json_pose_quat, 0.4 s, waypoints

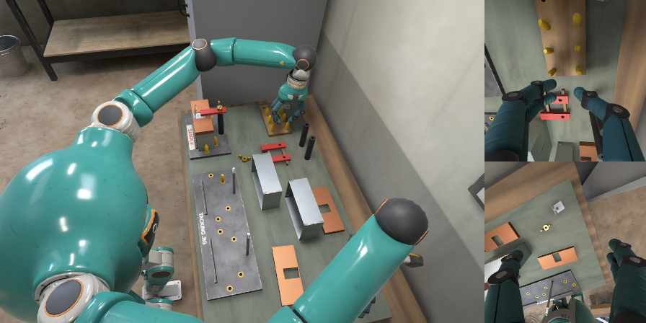R 613 -206 198, 0 0 -100, -27 -96 0, 126, tips 0 -75 146, 12 74 147, -12 74 147. L 588 357 100, -12 -1 -99, 99 -6 -12, 26, tips 0 22 145, 12 -21 147, -12 -21 147. Base. Camera 350 -397 854, 8 61 -79, 99 -11 1
{"right": {"position": [0.613, -0.206, 0.198], "rotation": [0.002, -0.990, 0.139, 0.000], "gripper": 0.126, "thumb": [0.000, -0.075, 0.146], "index": [0.012, 0.074, 0.147], "middle": [-0.012, 0.074, 0.147]}, "left": {"position": [0.588, 0.357, 0.100], "rotation": [0.038, -0.727, -0.684, 0.046], "gripper": 0.026, "thumb": [0.000, 0.022, 0.145], "index": [0.012, -0.021, 0.147], "middle": [-0.012, -0.021, 0.147]}, "base": [0.000, 0.000, 0.000]}

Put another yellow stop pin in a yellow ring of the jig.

{"right": {"position": [0.613, -0.206, 0.197]}, "left": {"position": [0.609, 0.373, 0.080], "rotation": [0.033, -0.673, -0.738, 0.041], "gripper": 0.025, "index": [0.012, -0.022, 0.146], "middle": [-0.012, -0.021, 0.146]}}
